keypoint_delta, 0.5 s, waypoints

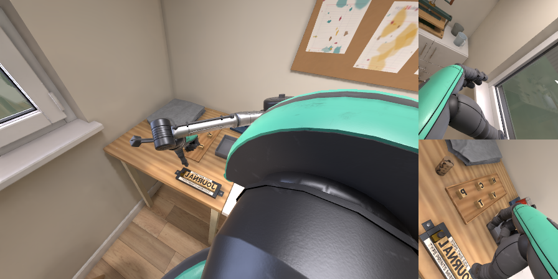R -69 440 378, 23 97 -2, 7 1 100, 41, tips 15 8 124, 15 85 125, 7 43 74, -10 40 66, -21 39 60. L -533 -18 -235, -89 24 38, 36 -14 92, 96, tips 15 12 123, 21 -106 124, 4 -106 125, -13 -107 122, -28 -104 102. Base. Head -52 42. Camera 607, 2 68 73, 100 -3 0

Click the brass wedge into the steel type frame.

done
